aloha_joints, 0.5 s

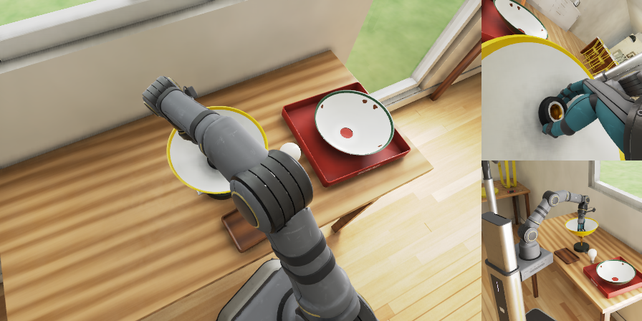R joints 9 40 3 74 -18 99 155, 455 -114 153, 1 0 -100, -93 -36 -1, 49, tips 14 5 105, 21 68 106, 6 67 104. Torso joints 534. Base. Camera 180 107 797, 32 -34 -88, -71 -70 1
[0.162, 0.698, 0.050, 1.284, -0.321, 1.736, 2.704, 0.61, 0.014, 0.005, 0.105, 0.021, 0.068, 0.106, 0.006, 0.067, 0.104, 0.534, 0.000, 0.000, 0.000]

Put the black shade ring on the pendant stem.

[0.154, 0.461, 0.151, 1.667, -0.658, 1.372, 2.244, 0.86, 0.013, -0.003, 0.105, 0.020, 0.079, 0.106, 0.005, 0.079, 0.105, 0.534, 0.000, 0.000, 0.000]
